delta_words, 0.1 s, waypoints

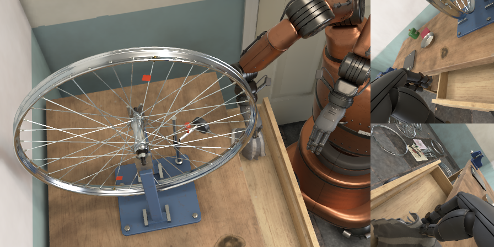R 160 1324 834, 0 100 1, 26 1 -97, 0, tips 12 32 106, 18 42 105, 7 44 106, -9 36 47. L 319 1155 713, 0 100 0, 57 0 82, 81, tips 13 10 103, 18 -89 104, 3 -89 105, -11 -90 102. Camera 2245, -4 83 55, 100 5 0

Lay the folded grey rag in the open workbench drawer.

R right 3 down 19 near 31 cw 2t503523491i499491496m498491495r500500500 L right 0
